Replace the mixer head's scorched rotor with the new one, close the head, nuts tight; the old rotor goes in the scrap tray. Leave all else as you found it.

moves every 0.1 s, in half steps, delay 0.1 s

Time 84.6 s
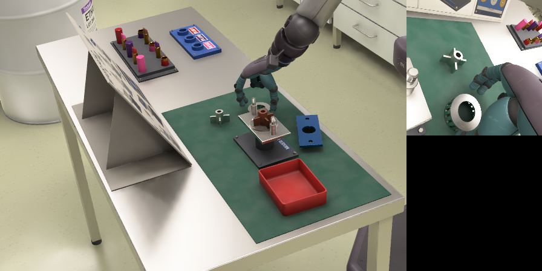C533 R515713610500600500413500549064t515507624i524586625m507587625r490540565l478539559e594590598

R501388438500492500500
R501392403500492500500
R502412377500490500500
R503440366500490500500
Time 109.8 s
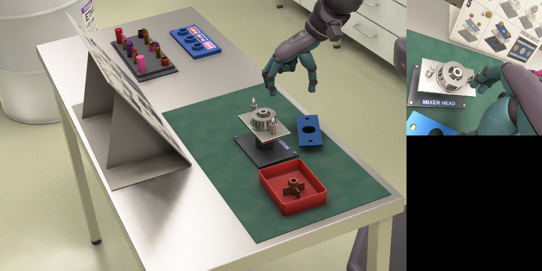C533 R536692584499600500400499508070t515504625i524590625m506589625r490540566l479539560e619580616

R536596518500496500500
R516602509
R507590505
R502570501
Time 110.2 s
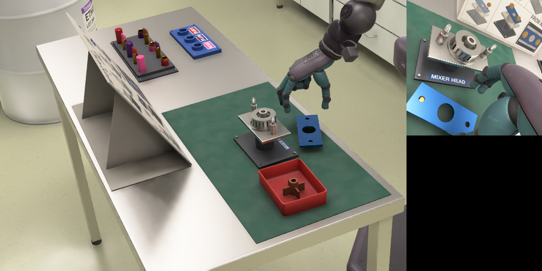C533 R542707587499600500400499506070t515504625i524590625m506589625r490540566l479539560e614581611

R502540501498500499500
hold
hold
hold
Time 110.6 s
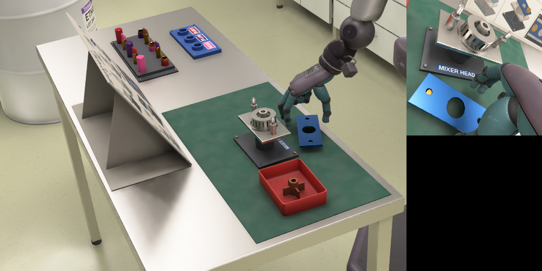C533 R542715587500600500400500506070t515504625i524590625m506589626r490540566l479539560e606584606

R502506501t500504500i500495500m500495500
R502512501502498501500
R502518501t500504500i500495500m500495500
R502518501500498500500t500504500i500495500m500495500
R502514501t499504500i500495500m500495500
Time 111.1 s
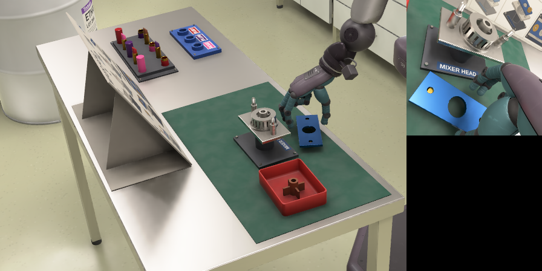C533 R542716587500600500400500505063t515507625i524585625m506585626r490540566l479539560e603585605

R501510503i500495500m500495500
Rt500504500i500495500m500495500
Rt500504500i500495500m500495500
Rt500504500i500495500m500494500
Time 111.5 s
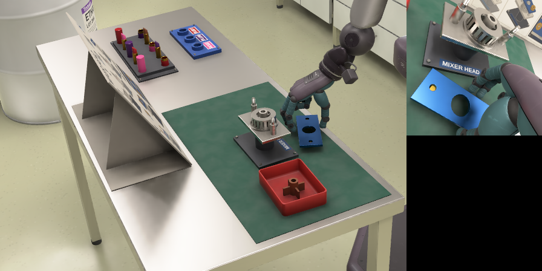C533 R542719587500600500400500505054t515511625i524580625m506579626r490540566l479539560e601586605

Rt500499500i500495500m500499500
Rt501510499i499496499m500496498r500500499l500500499
Rt501522496i499492498m500491497r500500497l500500497
Rt502532493i498488497m500487496l501500497
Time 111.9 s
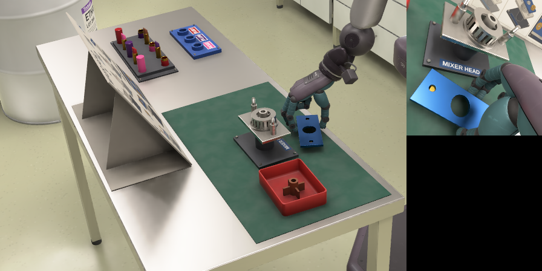C533 R542719587500600500400500505048t515512625i524575625m506576625r490540565l479539559e601586605

R502498501t502530494r500500497
R502488501t502530493i499484497m499485496r500500497l501501497
R502474501
R502446504500498500500r500500497
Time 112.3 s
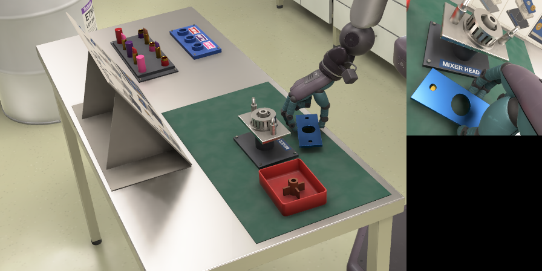C533 R542718587500600500400500505046t515514624i524575625m506576625r490540562l479539556e601586605

R501422503500494500500i498485497r500501497l500500498
R494408498499486502500
R485408494499482502500r500501497l500500498
R471414492500478500500
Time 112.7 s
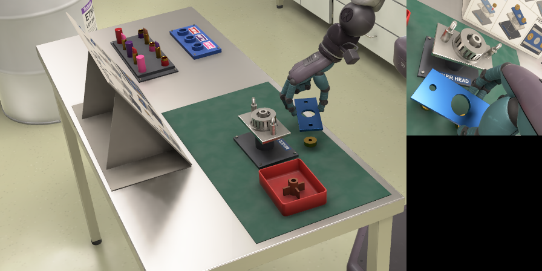C533 R541705587500600500400500500046t515514624i524575625m506575625r490541559l479540553e613582610

R456420489500476500500e526492550
R445424484500472500500r500501499l500501499
R432438482500470500500
R421454477500466500500
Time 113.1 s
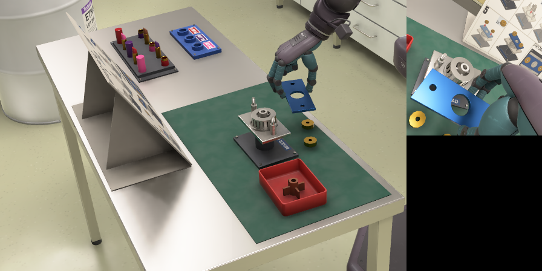C533 R534692585499600500401499486046t515514624i523575625m506575625r490542557l479540552e620580618

R413478474500466500500r499501499l500501499
R415496475500468500500
R430516481500476500500
R449532486500484500500
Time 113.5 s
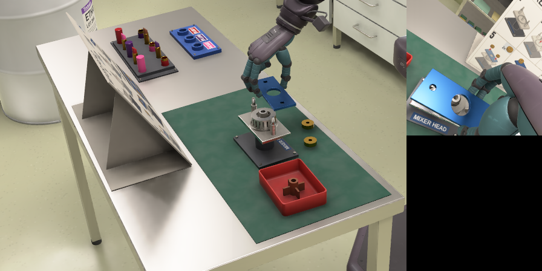C533 R519688580500600501405500467046t515514624i523575625m506575625r490543556l478542551e609582621

R473532493499490502500
R489520498
hold
hold
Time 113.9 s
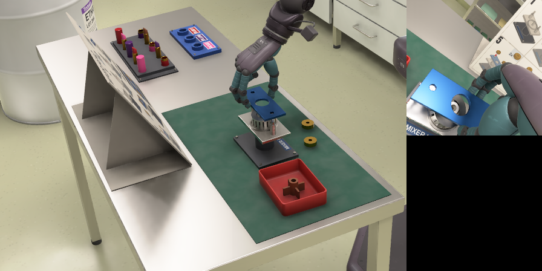C533 R514693579500600500408500462046t515514624i523575625m506575625r490543556l478542551e599585623

hold
hold
R501504503497500498500
R501506503492502497500
R501510503
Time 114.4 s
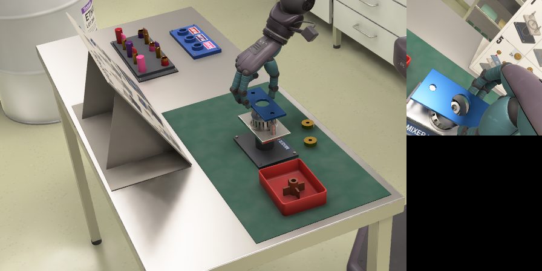C533 R514693579500600499408500462046t515514624i523575625m506575625r490543556l478542551e599585623

R501510503
R502508501
R502506501
R503504502
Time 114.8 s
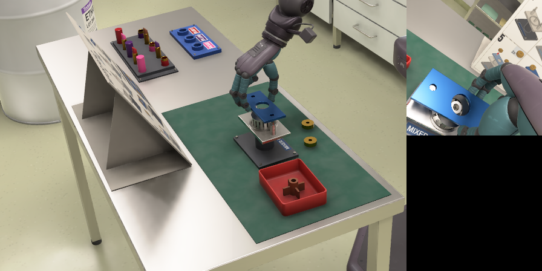C533 R514695579501600497407499463046t515514624i523575625m506576625r490543556l478542551e597585624

hold
hold
hold
R502502501500498500500
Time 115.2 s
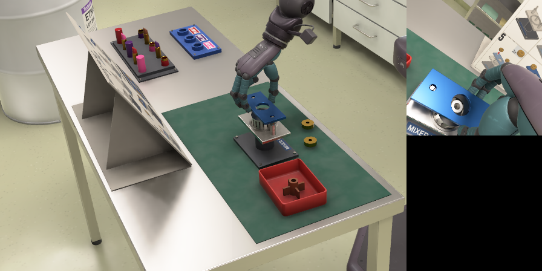C533 R514696579501600497407499463046t515514624i523575625m506576625r490543556l478542551e597586624

R502506501
R500510500
R502510501
R502508501
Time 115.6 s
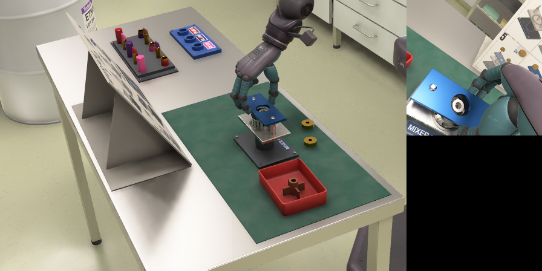C533 R514697579501600497408500462046t515514624i523575625m506576625r490543556l478542551e596586624

R502508501
R502508501
R502508501
hold
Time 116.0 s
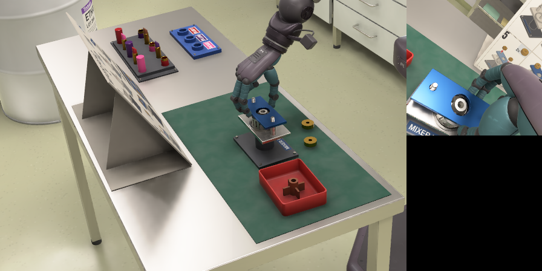C533 R514699579501600497408499462046t515514624i523575625m506576625r490543556l478542551e595586623

R502502501
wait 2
Rt501523496i499488498m500488497
Rt500508499i500496499m500496499
Rt500499500i500501500m500501500
Rt500497500i500503500m500503500
Rt500496500i500505500m500505500
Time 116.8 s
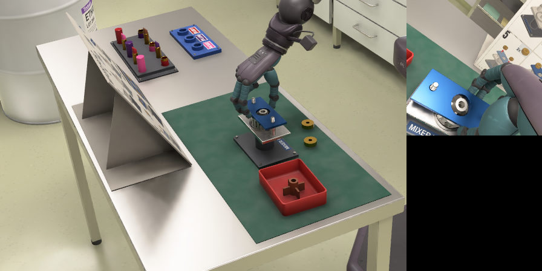C533 R514699579501600497408499462047t515513624i524576625m506576625r490543556l478542551e594587623

Rt500493500i500510500m500510500r500500503l500499504
R502498501500498500500t500496500i500507500m500507500r500499504l500499503
Rr500498507l501498506
Rt501501500r500499504l501500503
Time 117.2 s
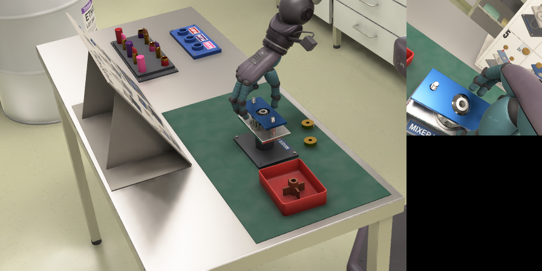C533 R514699579501600497408500462063t514507624i524585625m506585625r490542558l478541553e594587623

Rr500501504l500500503
R502496501r500500502l500500502
R502484501503500499500r500500502
R503468502506504502500
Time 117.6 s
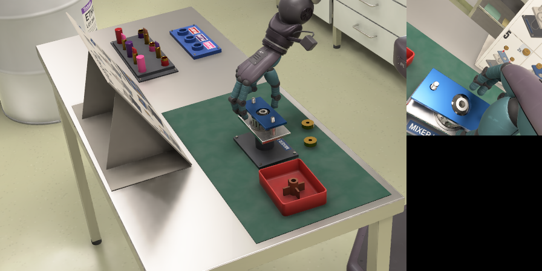C533 R514699579501600497408500461063t515508624i524585625m506585625r490542563l478540557e594587623

R513442506506514502500r500500501l501500501
R526426511504528501500r500499501
R544438521502544501500
R555462526500556500500r500499501l500499501e585478469
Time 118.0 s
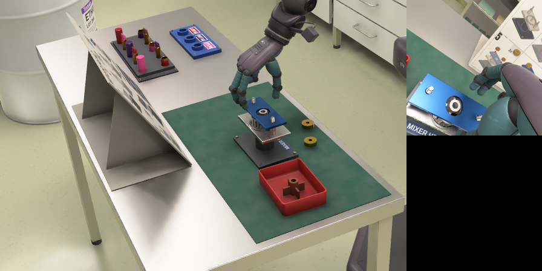C533 R515692579500600500405500468062t515508624i524585625m506585625r490541565l479540559e603584620

R564488530500566500500
R567510534500572500500
R570528536500574500500
R575556539500580500500
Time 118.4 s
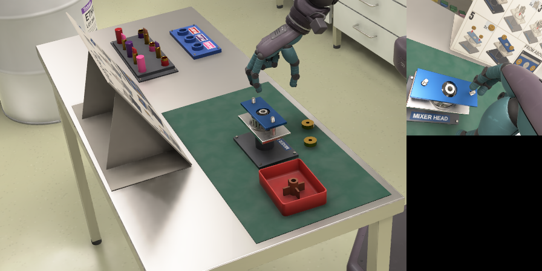C533 R526688584501600500400501503062t515508624i524585625m506585625r490540566l478539560e616580615

R579582540502584501500
R573602535502578501500
R557608527502562501500
R535598519500540500500
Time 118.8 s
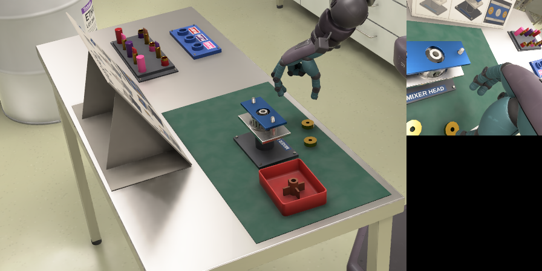C533 R539700590500600500413500549062t515508624i524585625m506585625r490540566l478539560e614581609

R518582510
R507552505
R503526502
hold
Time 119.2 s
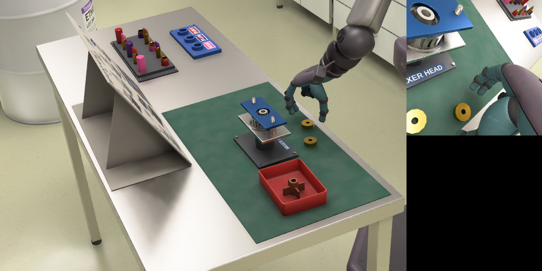C533 R543715592500600500423500563062t515508624i524585625m506585625r490540566l478539560e605586598

hold
R501500503
Rt500503500i500497500m500498500
R501506503t500505500i500495500m500495500
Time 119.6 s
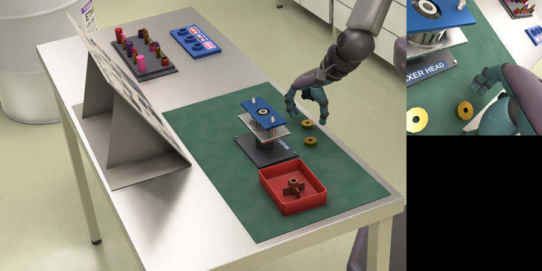C533 R543716592500600500422500563062t515508624i524585625m506585625r490540566l478539560e604587597

R499514504t500505500i500495500
R499520504t500505500i500495500m500495500
R501524503t500504500i500495500m500495500
R501520503t500504500i500495500m500495500e482510488
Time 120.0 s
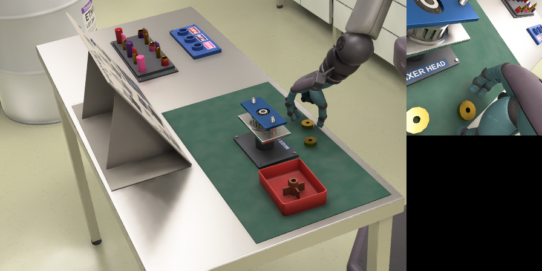C533 R543718593500600500422500563051t515514624i524579625m506580625r490540566l478539560e603588595

R502514501t500504500i500495500m500495500
R501508503t500504500i500495500m500495500
Rt500504500i500495500m500495500
Rt499504500i500495500m500495500
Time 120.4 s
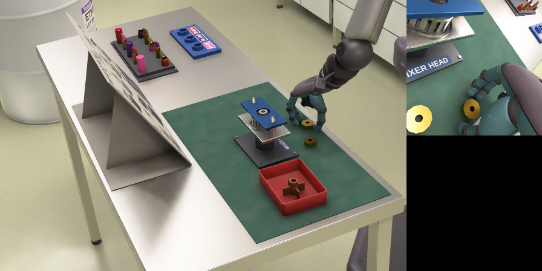C533 R543721593500600500423500563040t516518624i524573625m506574625r490540566l478539560e600589593

Rt499504500i500495500m500495500
Rt500504500i500495500m500495500
Rt500504500i500495500m500495500
Rt500505500i500495500m500495500
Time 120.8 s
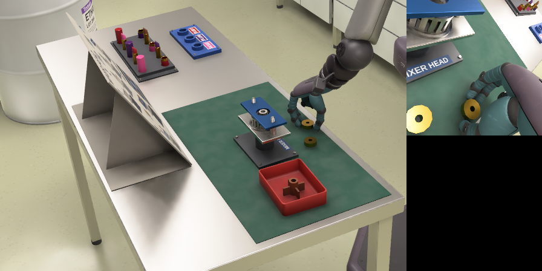C533 R543721593500600500422500563030t515522624i524567625m506568625r490540566l478539560e600590593

Rt500505500i500495500m500495500
Rt500505500i500495500m500495500
Rt500505499i500499499m500498499
Rt501511497i499497498m500496497r500501498l501501498
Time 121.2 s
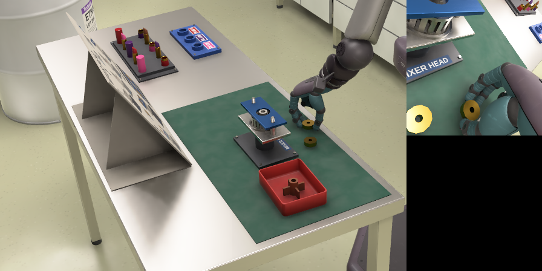C533 R543721593500600500422500563025t515524625i524563626m506564626r490540566l478539560e600590593

Rt501517495i499494497m500494496r500500497
R502492501500498500500i499493498l501501497
R502480501500496500500i499492498m500492497r500500497
R502456504500490500500r500500497l501500498
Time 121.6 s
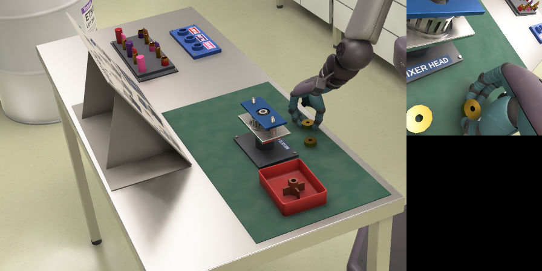C533 R543721593500600500422500563023t515526624i524564625m506564625r490540563l479540557e600589593

R502430504500486500500l500500498
R492408502499480502500r500500497l500500498
R478396497499476502500
R454394493500470500500t502515496r500501497l500501498
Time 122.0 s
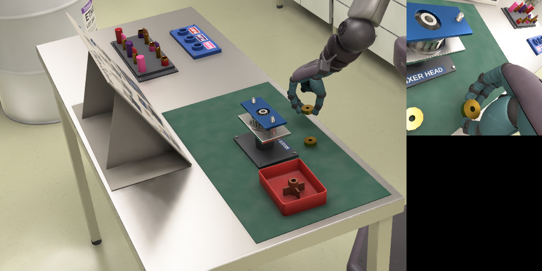C533 R542709593500600500417500555023t515526624i524563625m506564625r490540560l479540555e608584602

R433394488500468500500
R414410484500466500500
R403432482500468500500r500501498l500501498
R399460481500470500500
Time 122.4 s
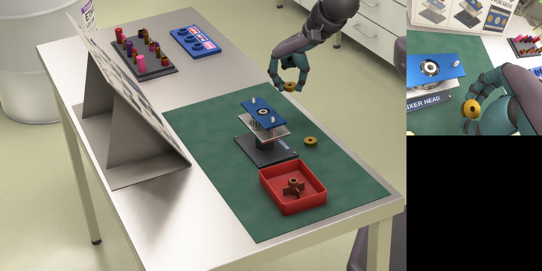C533 R531692590500600500408500539023t515526624i524563625m506564625r490541558l478541553e616581612

R403482482500476500500
R420504486500482500500r500501499
R441522491499486502500
R466524493
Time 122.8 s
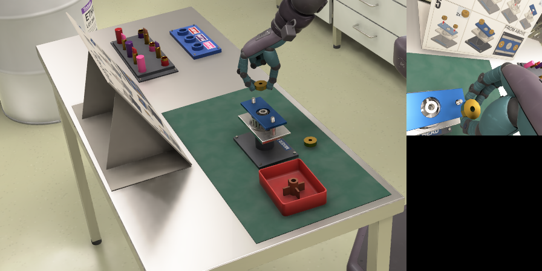C533 R515689587501600500403501526023t515526624i524563625m506564625r490542556l478542551e608583610

hold
hold
hold
hold
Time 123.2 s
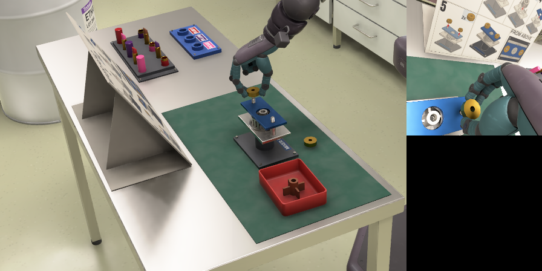C533 R511692586500600500403500523023t515526624i524563625m506564625r490542556l478542551e603584608

R501502503
R499504502
R500506500
R502506501
R502508501
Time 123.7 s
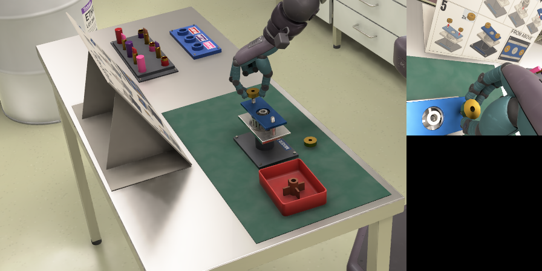C533 R511692586500600500403500523023t515526624i524563625m506564625r490542556l478542551e602585608

R502508504
R501508503
R501506503500502500500
R502504501502512501500
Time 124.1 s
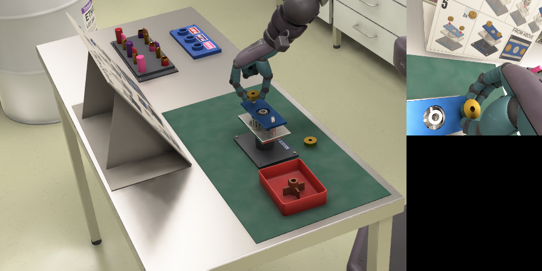C533 R511694586500600500403500523023t515526624i524563625m506564625r490542556l478542551e602585607

R502502501502530501500
R502500501500564500500
R501500503500596500500
R501498503500614500500e457536439
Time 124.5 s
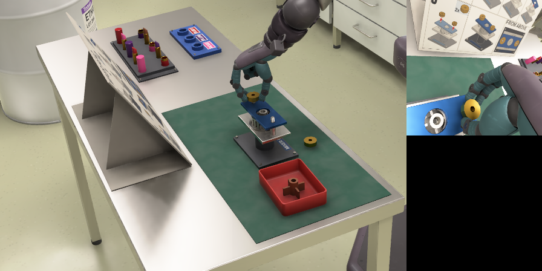C533 R511695586500600500408500539022t515526624i524563625m506564625r490542556l478542551e601586603

R501498503500612500500t504515496m499493498r499501500
R501498503500580500500
hold
hold
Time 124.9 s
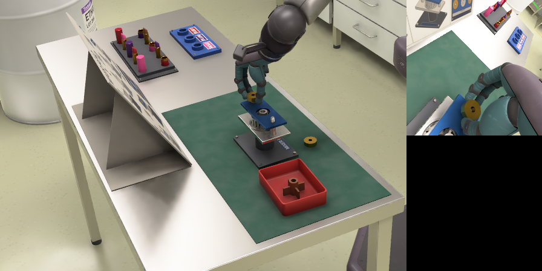C533 R511695586500600500448500585022t514526624i524563625m506564625r490543556l478542551e594592594

hold
hold
R500498507t502508499i499497499m500496499
R494498513500496500500t499500500i500500501m500500501
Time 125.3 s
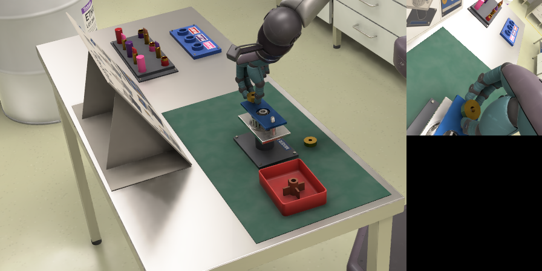C533 R511695586500600500453500588022t515526624i524563625m505564625r489543556l478542551e593593593

R475498512500476500500t500498500i500502500m500502500
R454498510500454500500t500497500i500505500m500505500
R445498513500438500500t502499499i500506499m500506499
R446498521500432500500i500504500m500504500
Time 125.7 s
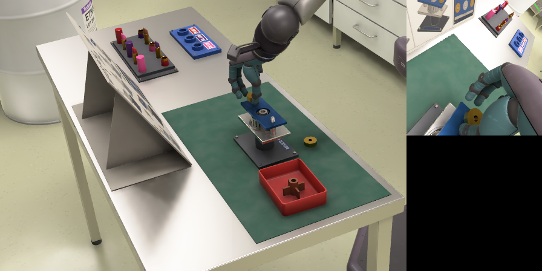C533 R506695587500600500439500579034t514516625i524566625m505566625r489543556l478542551e593592594

R465498529500428500500t500505499
R484498530500428500500t498506499
R511500527499428502500t497504499
R530500520499432502500t495502500
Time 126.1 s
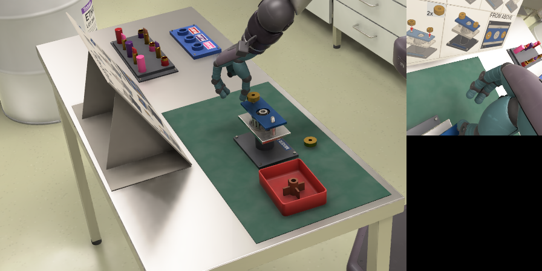C533 R500695591501600500412501548032t518522624i524568625m505569625r489543556l478542551e593590601

R549500507499450502500t496499500
R555502494t496495501
R547502474t498494501
R526500459t500494501
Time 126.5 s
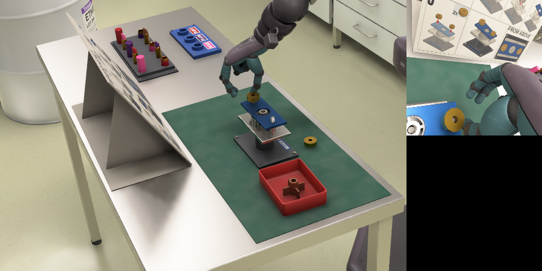C533 R507695592500600500403500524030t512524623i524568625m505569625r489543556l478542551e599586608

R496500456t502495501
R471500461
R453500477500500500500t504501500
R445500499t506506500
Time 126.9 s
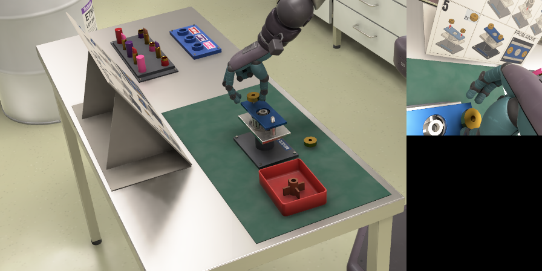C533 R507695584500600500403500523042t510512624i524568625m505569625r489543556l478542551e599586606

R453500526t505510500
R473500547t501512499
R504498554t497510499
R532498552t494506499
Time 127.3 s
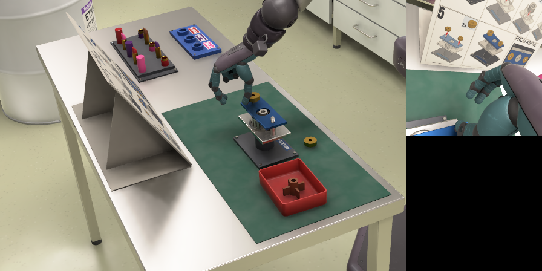C533 R500695587500600500403500523032t521521624i524568625m505569625r489543556l478542551e594589605

R552500531t493501500e534484518
R559502509t493495500
R547502481t495490501
R527502460t498488502
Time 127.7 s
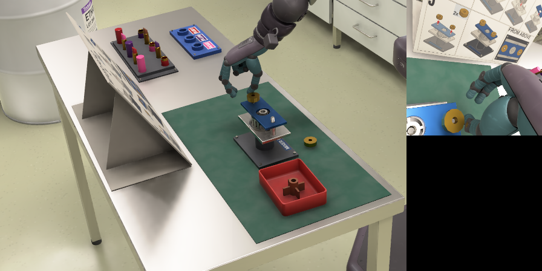C533 R507695592500600500403500523025t512529622i524568625m505569625r489543556l478542551e598586609

R497500454t501491501
R472500459t504494501
R453500477t506499501
R445500499t507504500
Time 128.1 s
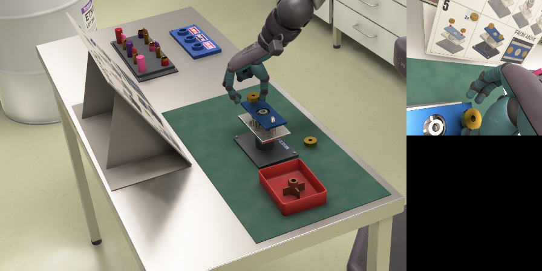C533 R507695584500600500403500523042t509511624i524568625m505569625r489543556l478542551e598587606

R456500525t505509500
R474498545t502512499
R504498554t498511499
R530498552t494509499
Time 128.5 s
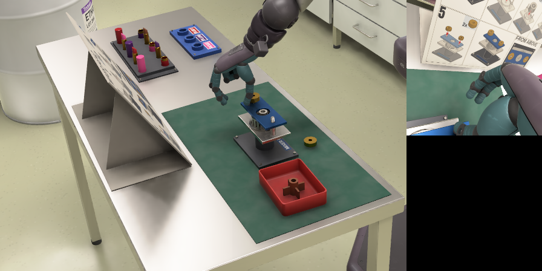C533 R500695586500600500403500523035t522519624i524568625m505569625r489543556l478542551e593589606

R551500535t491502500
R560504512t490495501
R549504482t493490502
R530502463t497487502
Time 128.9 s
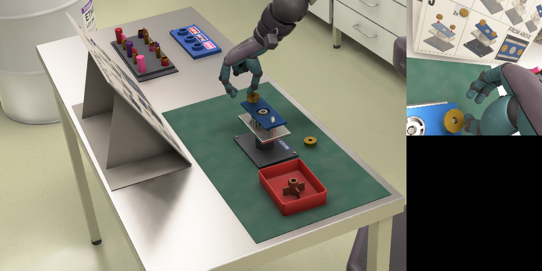C533 R507695592500600500403500523024t512529622i524568625m505569625r489543556l478542551e598586608

R518500466t500490501
R515500479t503493501
R513500495t504498501
Rt503503500i500503500m500502500r500500503l500500502
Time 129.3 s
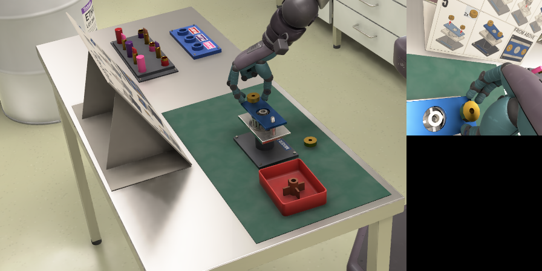C533 R511696586500600500403500523037t512517624i524568625m505569625r489543556l478542551e601586606

Rt503505500r500498506l500500503
Rm501502500r500499504l500499503
Rr500498505l501498506
R501498503r500499504l501497504
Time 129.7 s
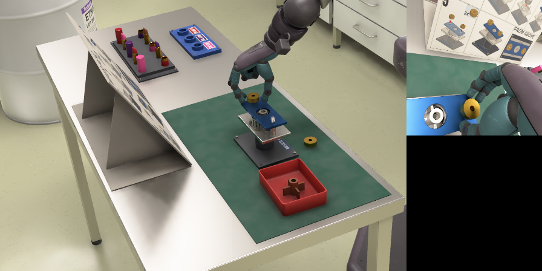C533 R511696586500600500403500523035t515521624i524571625m506571625r490542561l478541554e601586606

R495498504r501498503l501499503
R488496504r500500502l500500502
R474498492r500500502l501500502
R462498481
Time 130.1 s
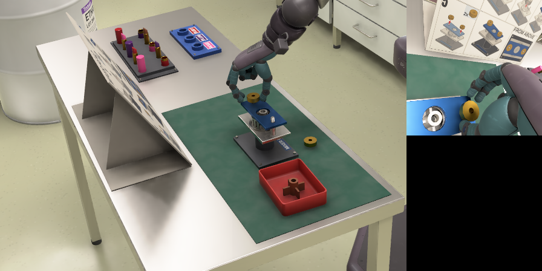C533 R510695586500600500403500523036t515520624i524571625m506572625r490540565l478539559e601586606

R450498485
R444498500t502508500
R453498526t501511499
R474500545t498512499
